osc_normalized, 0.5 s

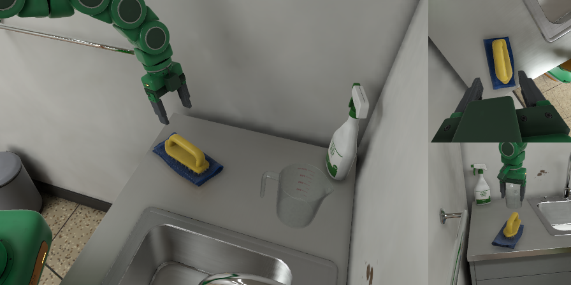R 554 311 202, 23 -11 -97, -70 -71 -8, 71. Camera 637 -408 802, 2 71 -71, 100 -3 0

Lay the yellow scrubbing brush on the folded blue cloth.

done
